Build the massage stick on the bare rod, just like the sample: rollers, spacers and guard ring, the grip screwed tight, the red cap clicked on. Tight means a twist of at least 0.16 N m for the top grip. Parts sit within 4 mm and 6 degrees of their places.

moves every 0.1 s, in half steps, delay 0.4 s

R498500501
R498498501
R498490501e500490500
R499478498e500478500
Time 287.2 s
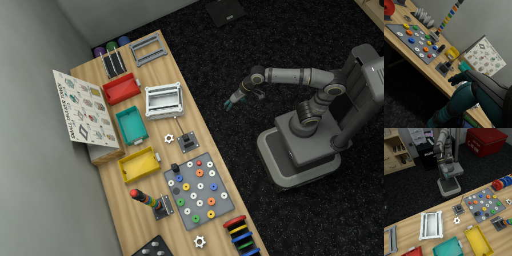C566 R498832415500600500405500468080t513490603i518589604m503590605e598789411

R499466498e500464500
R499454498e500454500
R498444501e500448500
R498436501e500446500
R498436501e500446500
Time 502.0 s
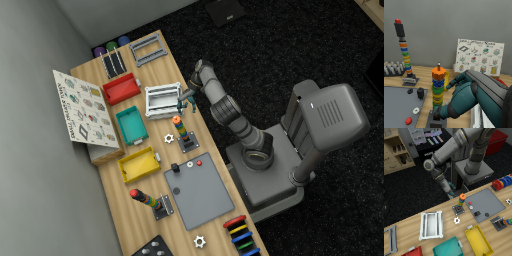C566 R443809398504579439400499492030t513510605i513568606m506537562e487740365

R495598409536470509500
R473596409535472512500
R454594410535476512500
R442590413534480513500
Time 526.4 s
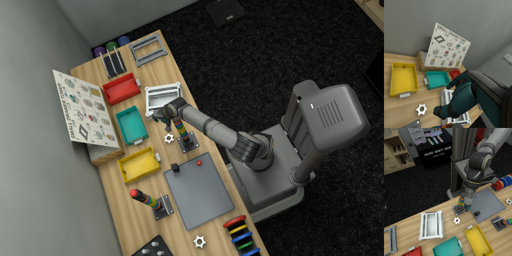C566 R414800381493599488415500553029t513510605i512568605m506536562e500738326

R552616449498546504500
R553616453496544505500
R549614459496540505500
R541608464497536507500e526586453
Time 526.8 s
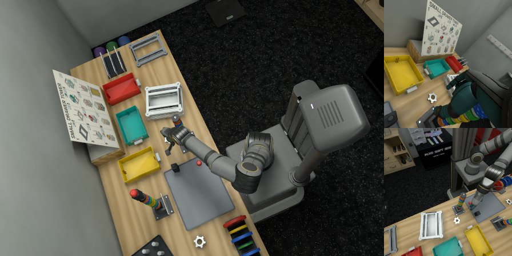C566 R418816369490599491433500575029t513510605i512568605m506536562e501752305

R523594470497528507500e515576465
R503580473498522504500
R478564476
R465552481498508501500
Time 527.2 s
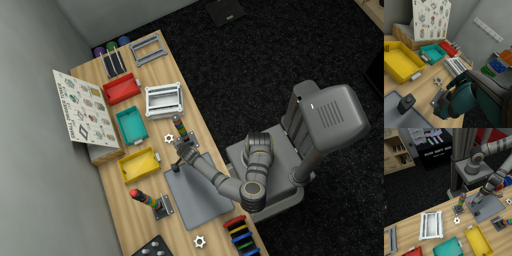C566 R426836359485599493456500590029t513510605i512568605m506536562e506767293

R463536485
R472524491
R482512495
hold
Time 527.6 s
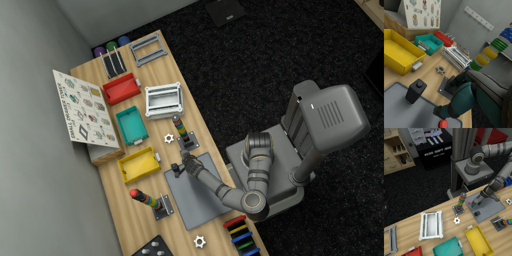C566 R429853353480598495472500596029t513510605i512568605m506536562e507779288

hold
hold
hold
hold
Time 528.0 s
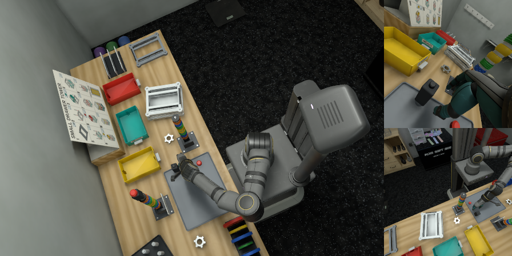C566 R424858351480598495473500596029t513510605i512568605m506536562e503783288

R500498503
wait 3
R489504498500502500500
R478508493500504500500
R467512491
R464512491
R467510491
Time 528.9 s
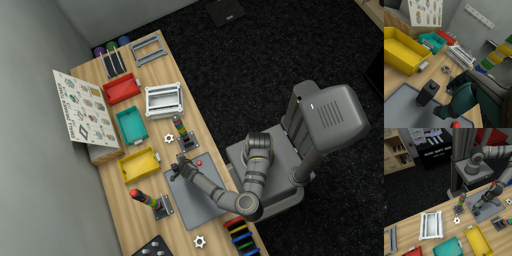C566 R424858351480598494473500596029t513510605i512568605m506536562e502783288

R474506494
hold
hold
R497500500
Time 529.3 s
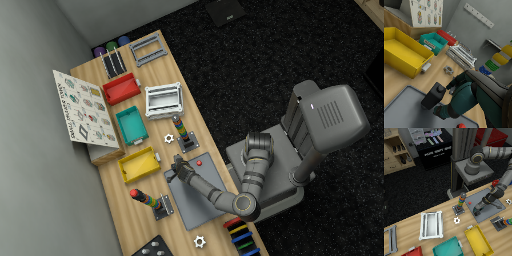C566 R419859350480598495475500597029t513510605i512568605m506536562e499786288

hold
hold
hold
Rt500506500i501494500
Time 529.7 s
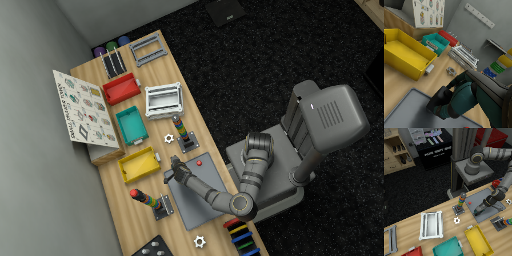C566 R416860349480598495475500597029t513510605i512568605m506536562e497788289

Rt500511500i501489500
Rt500512500i500488500
Rt500511500i500490500
Rt500505499i500494499m500500499
Rt501515495i502484494m500500498
Rt502526490i504474489m500500497
Rt503528489i505474489
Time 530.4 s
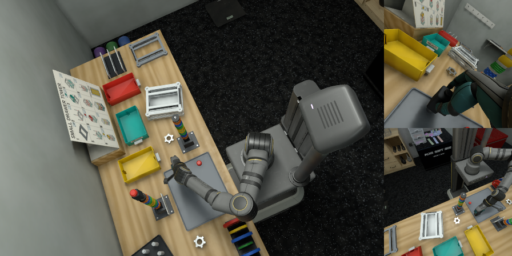C566 R416860349480598495475500597016t513518605i513559605m506536562e497788289

Rt503529489i502473488m500500497
Rt506528490
Rt507528489m500500497
Ri504473489
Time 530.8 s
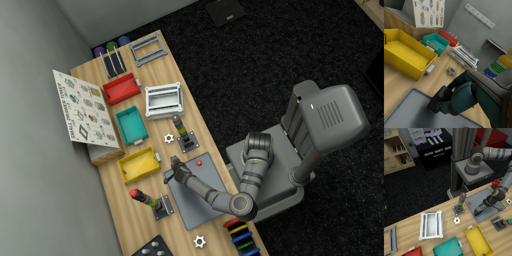C566 R416860349480598495475500597014t513520604i513557605m506536561e497788289

hold
Rm500500497
R498496501
R498484501
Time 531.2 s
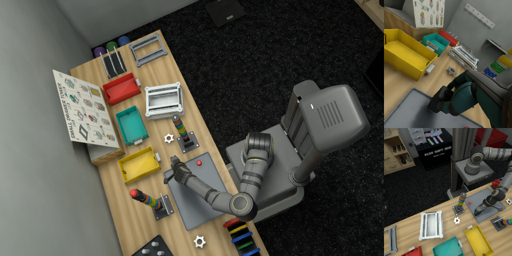C566 R416860349480598495475500597013t512520604i513556605m506536557e497788289

R498466501
R497440500t501527489i505472488m500501499e516480499
R495418496500498500500e519474499
R491406497500492500500e517464503
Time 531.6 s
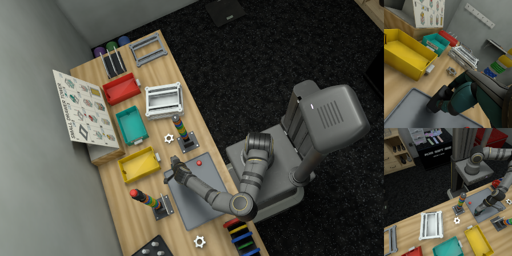C566 R416860349480598495475500597013t514521604i512557605m506536555e497788289

R486406500500484500500
R483416514500472500500
R481428525500462500500
R481436540499452498500
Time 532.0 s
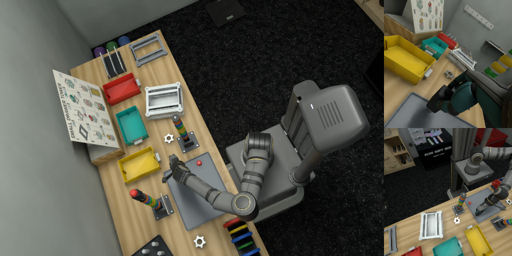C566 R415852349480598495474500597013t514521604i513557605m506537553e499785288

R482438551500446500500
R482440559500440500500
R485440562500438500500e485364630
R486438561500438500500
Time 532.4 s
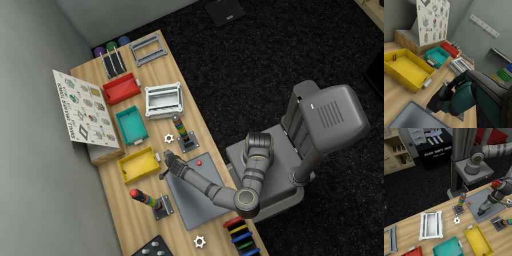C566 R413837350481598492461500592013t513521604i514557605m506537553e500774291

R487436558501438502500
R488430552501436502500t504527490
R490422548501436502500
R491412543500436500500
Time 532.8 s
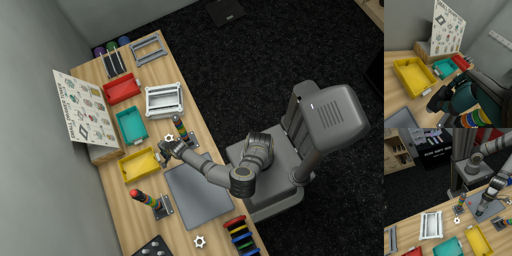C566 R411828357484598486437501577013t513521604i514557605m506537553e497751308

R494402541500438500500
R498390536500438500500
R507378531500442500500
R517372532500450500500
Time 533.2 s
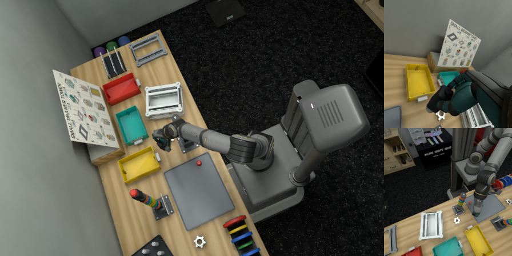C566 R409816368491598481411500545013t513521604i514557605m506537553e498737331

R528370534500460500500e508496529
R543378538500474500500e521494530
R555390544499486498500e529492528
R559416542499498498500e513498494
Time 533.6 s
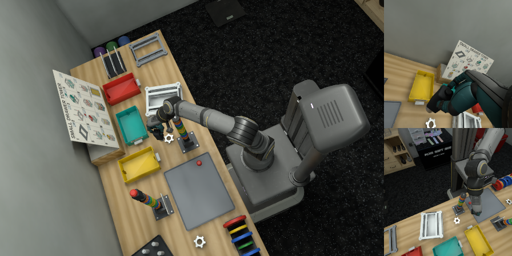C566 R409798374498598480401500510013t513521604i514557605m506537553e500733343

R557440536499508498500e502502467
R553458527499512498500e494506453
R549472522500514500500
R544490518500514500500
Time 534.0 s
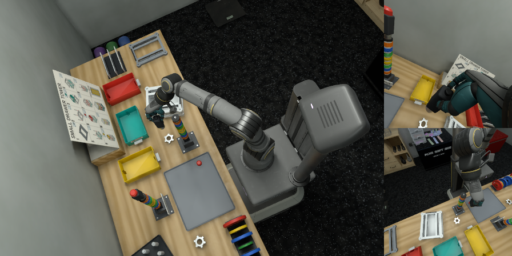C566 R415777380501598480400499492013t513521604i514557605m506537553e504732349

R532512512
R520528508499508498500
R509532503499504498500
R503528500
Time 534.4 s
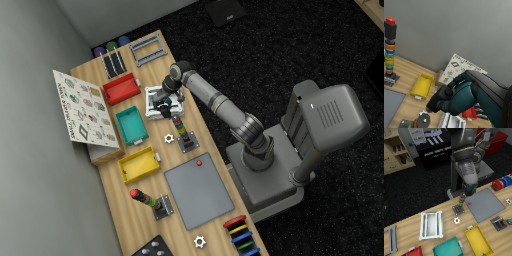C566 R425768386500598480400500497013t513521604i514557605m506537553e504733343

R500516500
hold
hold
hold
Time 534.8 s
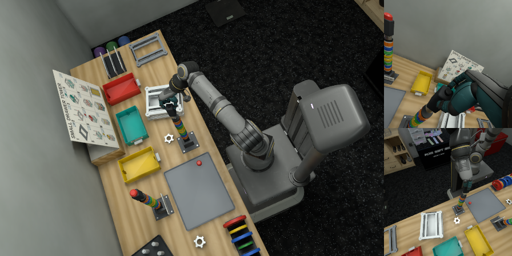C566 R429771388499598479400500502013t513521604i514557605m506537553e503734338

R498500501501500502500
R497502502502500503500
R497504502
R498504501
R498506501
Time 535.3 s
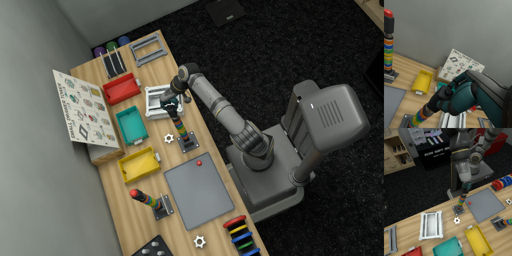C566 R430774388500598479400500502013t513521604i514557605m506537553e503734338

R498510501
R498510501
R498510501
R500508500
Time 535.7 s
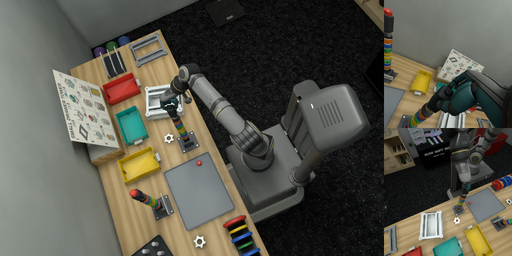C566 R429774388498598480400499502013t513521604i514557605m506537553e503734337

R499506498
R500504500500508500500
R500502500500516500500t505527490
R500502500500528500500
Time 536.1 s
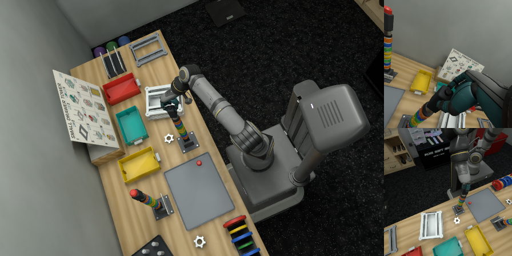C566 R429776388498598480400499502013t513521604i514557605m506537553e503734337

R499502498500540500500
R500502500500552500500
R502502499500560500500
R502502499500564500500
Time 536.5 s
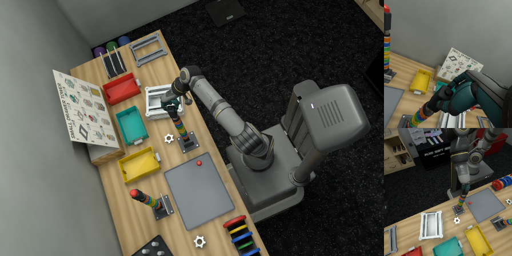C566 R430777388497598480400498506013t513521604i514557605m506537553e502734335

R500502497502564499500
R499502498502564499500
R499502498500564500500
R499502498500566500500
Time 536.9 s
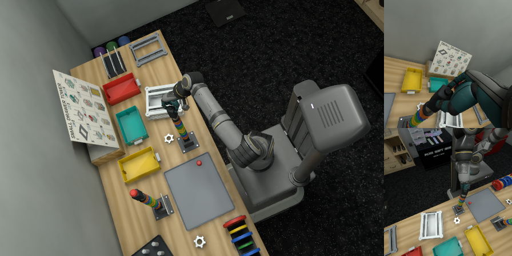C566 R430777388492598482405498532013t515521604i514557605m506537553e499739325

R500502497500566500500
R500502497500566500500
R499502498500564500500
R499502498500564500500t502527490
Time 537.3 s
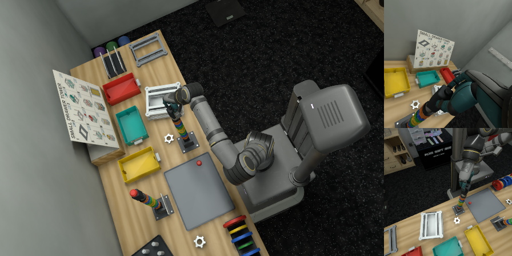C566 R430777388486598486424498564013t515521604i514557605m506537553e495748313

R499502498499560498500
R500502500500552500500
R500502500500542500500
R497502500500530500500
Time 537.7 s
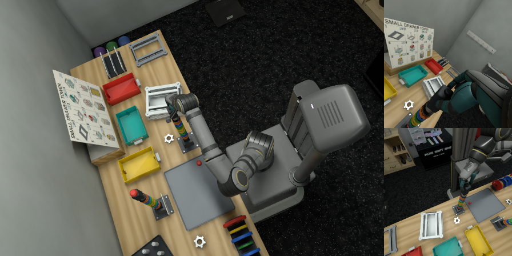C566 R430777388481598492453498588013t515521604i514557605m506537553e489759305

R497502500499520498500
hold
hold
hold
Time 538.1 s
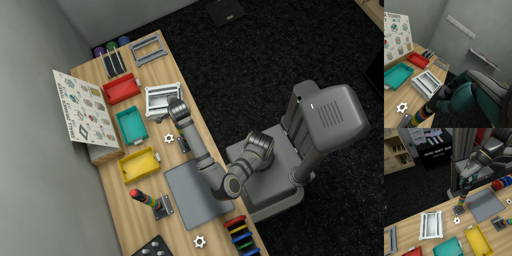C566 R430777388480598498483498599013t514521604i514557605m506537553e483767303

hold
R498502501500498500500t501514496i501485495
R498502501500496500500t499500500i500499500
R498502501500492500500t500499500i500501500
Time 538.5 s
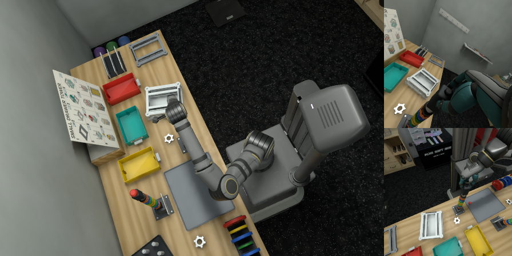C566 R430777388480598500492499600013t514521604i514557605m506537553e481769303

R498502501500488500500t500499500i500502500
R498502501500480500500t500499500i500502500
R498500501500470500500t500498500i500502500e516478501
R498498504499442498500t500491500i500508500m500499503
R498496504499414498500t500488500i500512500m500500505
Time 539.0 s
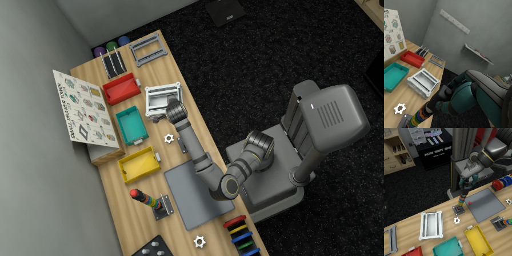C566 R430777388480598500490498599017t514519604i514559605m506537553e481769303

R496494505499390498500t499491500i499509500m500500505
R495494503497378500500m500500505e569382586
R493496505497374500500m499500505
R493498505498376501500
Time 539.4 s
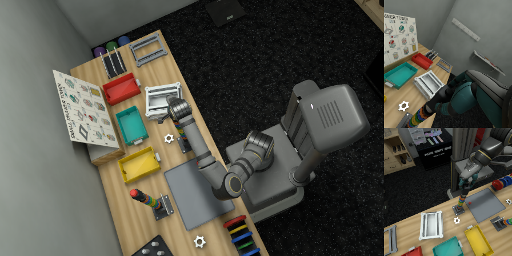C566 R430777388481598496473499596021t514516604i514562605m506537554e484765303

R495498503500386503500
R497498502500404503500m500500501
R498498501501428502500
R497498500501452502500
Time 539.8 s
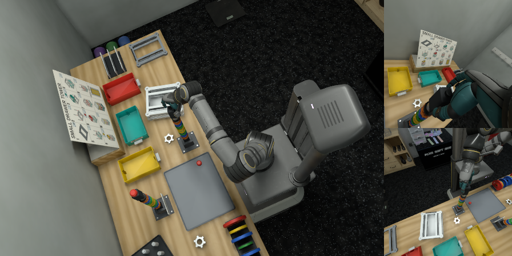C566 R430776388489598484419501559034t513507604i513571605m506537560e496745316

R497498500501474502500
hold
hold
hold
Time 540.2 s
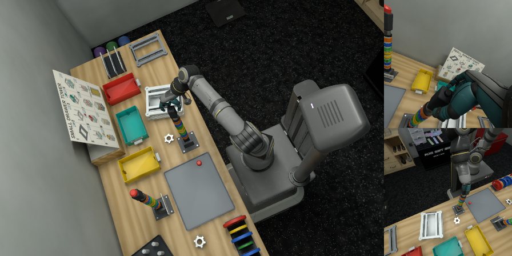C566 R429776388500598480400500499034t513507604i513571605m505537562e503734337

hold
hold
hold
R499502498499500498500
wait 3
Rt500503500i500497500
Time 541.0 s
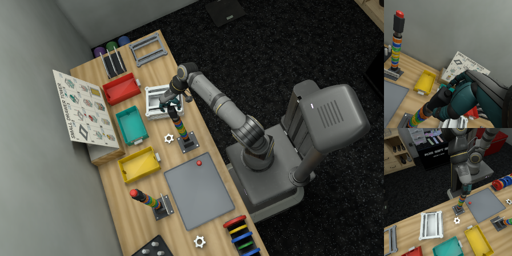C566 R429776388501598481400500492034t513507604i513571605m505537562e504733342

Rt500509500i500492500
Rt500512500i500488500
Rt500511500i500488500
Rt500510500i500494500
Rt500502500i500494500
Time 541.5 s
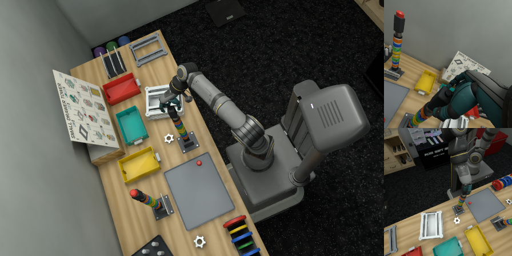C566 R429776388502598480400500492034t513507604i513571605m505537562e504733342

Ri500495499
Rt500506498i501489497m500500498
Rt501514496i502485495m500500497
Rt501516496i502485496
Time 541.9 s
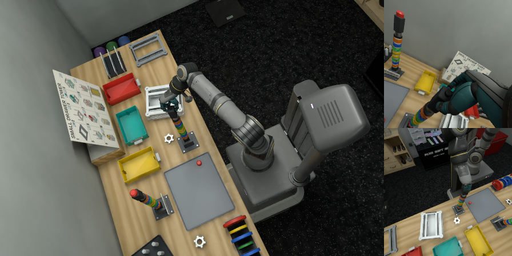C566 R429776388502598480400500492016t513520605i513559606m505537562e504733342

R498500501500502500500t501517496i502485496m500500497
R500500500500518500500
R502500499500540500500t502517496m500500497
R500500497502572499500i503484495
R500500497502600499500
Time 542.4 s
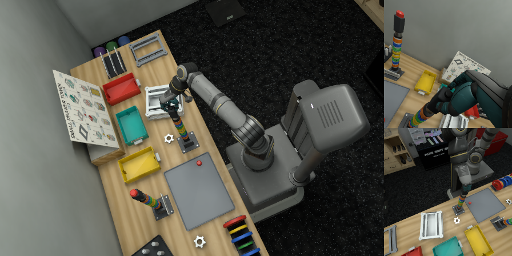C566 R429776388502598480400500492015t513519604i513556605m505537560e504733342

R503500498500620500500m500500498
R503500498501630502500
R503500498501634502500
R500500497503636500500m500500498
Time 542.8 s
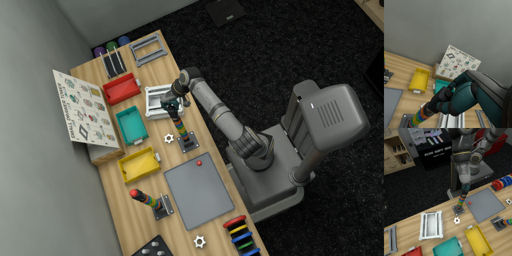C566 R430776388498598480401500512015t512519604i513556605m505537557e501735333

R499500498501638502500
R499500498501638502500e405618486
R499502498500638500500
R498502497500636500500
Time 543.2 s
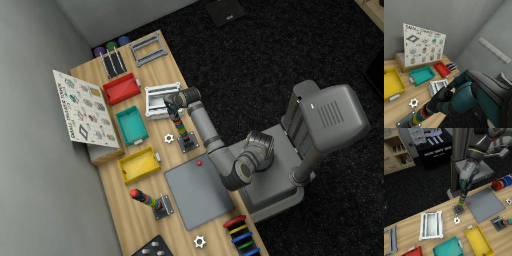C566 R430776387484598488441501581015t512519604i514556605m505537555e492751310

R499502498500624500500e430528554
R497502500500608500500e454492554
R497500500500580500500t504516496m500501499e475474544
R497500500499554498500e490468534
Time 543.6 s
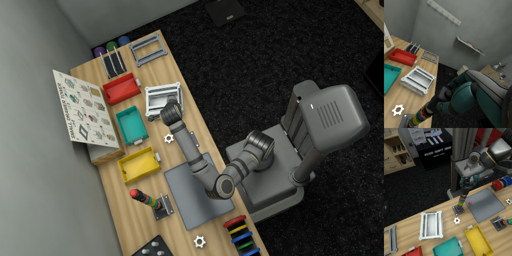C566 R430776387480598501507500600015t512519604i514556605m505537553e477772305

R499500498499530498500
hold
hold
hold
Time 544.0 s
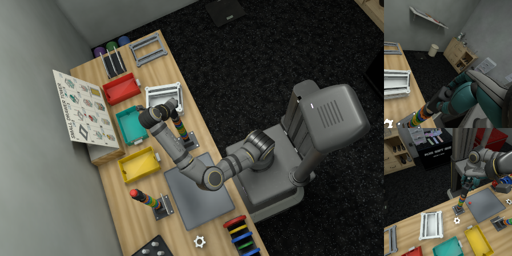C566 R430776387486598514570500572015t513519604i514556605m505537553e468774313

hold
R498500501500498500500t501508498i500492498
R498500501500496500500t500501500i500499500
R498500501500492500500t500499500i500501500
R500500500500488500500t500498500i501501500
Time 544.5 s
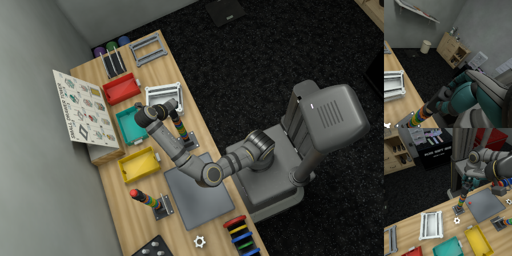C566 R430776387488598515576499565015t514519604i514556605m505538552e467771316

R500500500500478500500t500498500i500502500
R501498502500462500500t500497500i500502500
R500496503498430501500t500492500i500510500m500499504
R501496504498398501500t500490500i500512500m500498506
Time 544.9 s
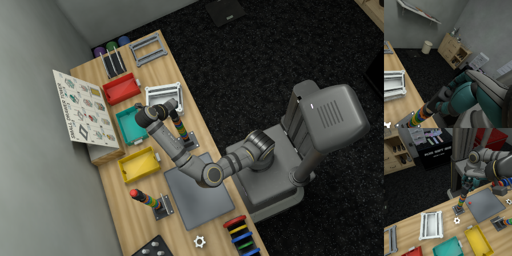C566 R430776387487598515574500567017t513518604i513558606m505538552e468771315

R501496504500372500500t500493500m500499507e606438453
R501496504501360502500m500500505
R501498504503356500500i499501500m500501504
R499498506501356502500
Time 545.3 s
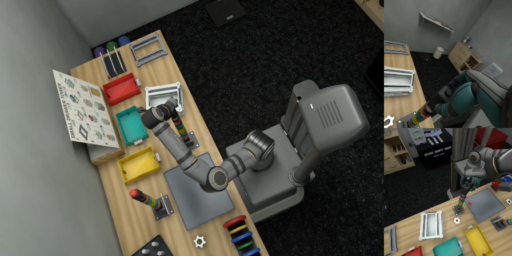C566 R430776387484598511559500581023t513514604i513562606m505537553e472769311

R497500507501356502500
R495502506501356502500m500500501
R495506506500354500500e552416644
R493506505500354500500e515440651
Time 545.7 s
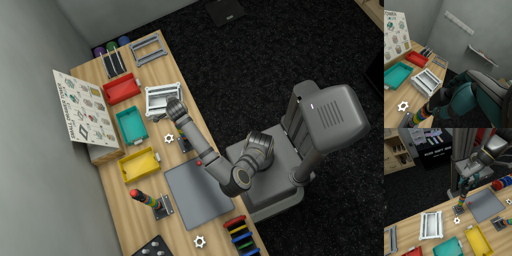C566 R430775387481598496485501599034t513507604i513571606m505537561e491756306

R492504503500354500500e499458666
R494500502500356503500
R496496501498366504500
R498496501498382504500
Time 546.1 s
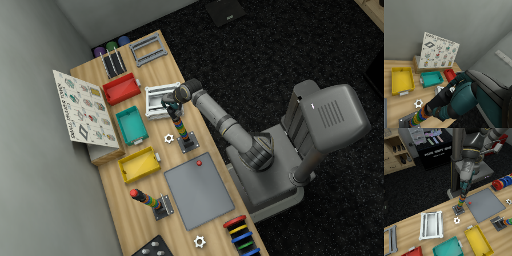C566 R430776387492598482411501545034t513507604i512571606m505537562e508737324

R500498503500412503500
R497502502498440501500
R498502501500468500500
hold
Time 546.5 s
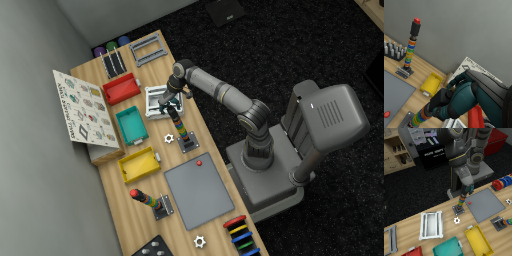C566 R429776387508598482406501465034t513507604i512571606m505537562e510732355

hold
R499500498
hold
hold
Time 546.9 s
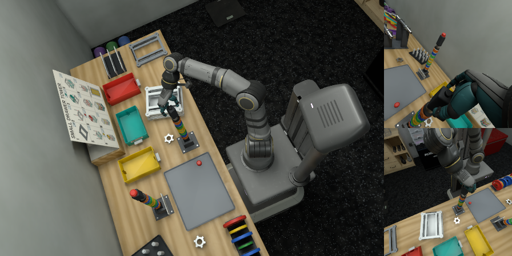C566 R429776388513598485423500436034t513507604i512571606m505537562e510737376

hold
hold
R499498498
Re497496492
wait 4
Rt499506500i500496500
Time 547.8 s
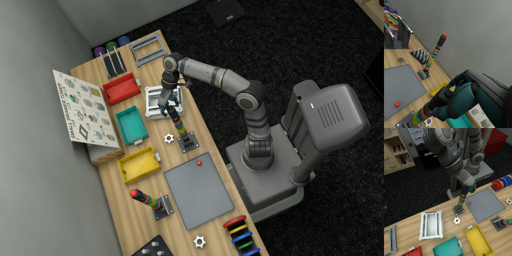C566 R429776387513598485424500435034t513507604i512571606m505537562e509737376

Rt499511500i500491500
Rt499512500i500490500
Rt500511500i500489500
Rt500508500
Rt500503500i500494500
